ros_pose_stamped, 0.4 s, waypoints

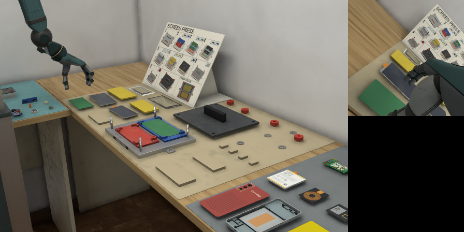R 76 -434 87, 0 -2 -100, 0 -100 2, 72, tips 15 3 124, 21 91 125, 4 90 125. Base. Camera -1508 75 568, 80 -48 -36, -52 -85 -3
pose: {position: {x: 0.0759, y: -0.4337, z: 0.0875}, orientation: {x: 1.000, y: 0.001, z: 0.000, w: 0.008}}
gripper: {position: 0.0721}
thumb: {thumb_x: 0.0154, thumb_y: 0.0032, thumb_z: 0.1245}
index: {index_x: 0.0210, index_y: 0.0905, index_z: 0.1255}
middle: {middle_x: 0.0042, middle_y: 0.0902, middle_z: 0.1253}
base: {forward: 0.0000, left: 0.0000, turn_left: 0.000}

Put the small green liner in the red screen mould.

pose: {position: {x: 0.0732, y: -0.4365, z: 0.0153}, orientation: {x: 1.000, y: -0.003, z: 0.000, w: 0.008}}
gripper: {position: 0.0723}
thumb: {thumb_x: 0.0154, thumb_y: 0.0023, thumb_z: 0.1246}
index: {index_x: 0.0210, index_y: 0.0906, index_z: 0.1254}
middle: {middle_x: 0.0042, middle_y: 0.0901, middle_z: 0.1253}
base: {forward: -0.0003, left: 0.0000, turn_left: 0.000}
